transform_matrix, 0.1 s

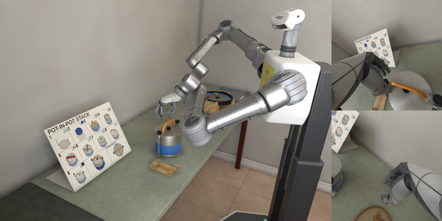R 531 -336 211, 0 7 -100, 97 -26 -2, 35, tips 14 25 134, 25 76 136, 7 76 136, -11 44 71. L 591 -58 223, 4 -9 -100, -96 -27 -2, 35, tips 14 -25 134, 25 -76 136, 7 -76 135, -11 -43 71. Base. Camera 439 1290 822, 10 -92 -39, -99 -13 4
right matrix: 0.257 0.966 -0.002 0.531 0.964 -0.257 0.070 -0.336 0.067 -0.020 -0.998 0.211; gripper: 0.035; thumb: 0.014 0.025 0.134; index: 0.025 0.076 0.136; middle: 0.007 0.076 0.136; ring: -0.011 0.044 0.071
left matrix: 0.263 -0.964 0.043 0.591 -0.960 -0.266 -0.089 -0.058 0.097 -0.018 -0.995 0.223; gripper: 0.035; thumb: 0.014 -0.025 0.134; index: 0.025 -0.076 0.136; middle: 0.007 -0.076 0.135; ring: -0.011 -0.043 0.071
base: 0.000 0.000 0.000

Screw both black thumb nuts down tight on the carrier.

right matrix: 0.143 0.990 -0.006 0.532 0.985 -0.142 0.097 -0.283 0.095 -0.020 -0.995 0.209; gripper: 0.034; thumb: 0.014 0.026 0.134
left matrix: 0.435 -0.898 0.061 0.609 -0.892 -0.439 -0.109 -0.021 0.125 -0.007 -0.992 0.205; thumb: 0.015 -0.026 0.134
